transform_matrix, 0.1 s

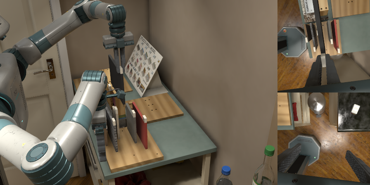R 439 -283 379, 0 0 -100, 0 -100 0, 128. L 559 140 460, 1 -1 -100, 99 16 1, 11. Base. Camera 454 -1241 1146, 11 85 -51, 99 -15 -4
right matrix: 1.000 0.000 -0.003 0.439 0.000 -1.000 0.003 -0.283 -0.003 -0.003 -1.000 0.379; gripper: 0.128
left matrix: -0.164 0.986 0.009 0.559 0.986 0.164 -0.006 0.140 -0.008 0.008 -1.000 0.460; gripper: 0.011
base: 0.000 0.000 0.000

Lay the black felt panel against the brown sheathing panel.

right matrix: 1.000 -0.001 -0.002 0.439 -0.001 -1.000 0.000 -0.283 -0.002 0.000 -1.000 0.379
left matrix: -0.164 0.986 0.004 0.526 0.986 0.164 0.004 0.211 0.003 0.005 -1.000 0.466; gripper: 0.000
